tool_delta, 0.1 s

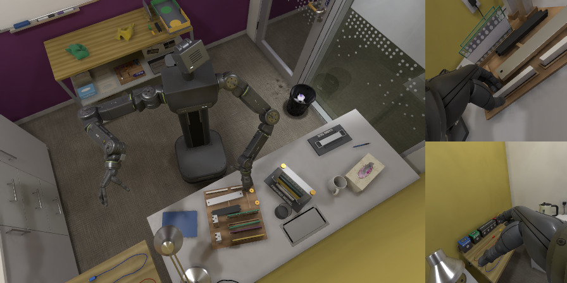R -412 995 232, 46 53 -71, -71 -26 -65, 81, tips 13 -10 103, 18 89 104, 3 90 105, -11 90 102, -24 88 86. L 165 1504 412, 0 100 0, -17 0 98, 18, tips 12 -24 104, 20 -55 105, 5 -55 105, -8 -34 55, -18 -33 50. Base. Camera 2291, -2 90 43, 100 2 0

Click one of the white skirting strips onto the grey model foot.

L500500500500500500493t500495500i500506500m500505500r500500500l500500499 B500500500
